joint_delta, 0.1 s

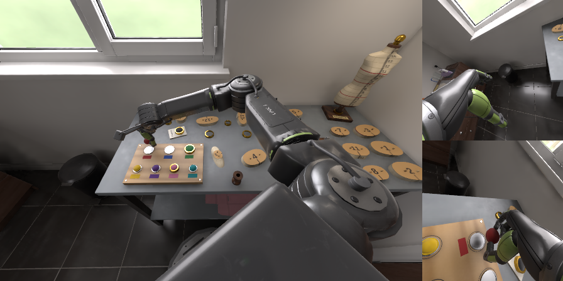R joints 87 26 -99 92 -127 61 -113, 570 -51 48, 0 0 -100, 98 19 0, 20, tips 17 22 106, 17 71 107, 7 44 63, -10 41 56, -22 42 51. L joints 114 76 -70 99 88 -98 22, 424 419 361, 0 0 -100, -100 0 0, 96, tips 15 12 123, 21 -106 124, 4 -106 125, -13 -107 122, -28 -104 102. Torso joints 317. Base. Head -35 49. Camera 85 -43 522, 53 -38 -76, -57 -82 0

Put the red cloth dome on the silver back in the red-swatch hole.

R500492499532486524535485t500503499i501495498m500500500r500502499l501499501 L500499500500500500501500 B500500500
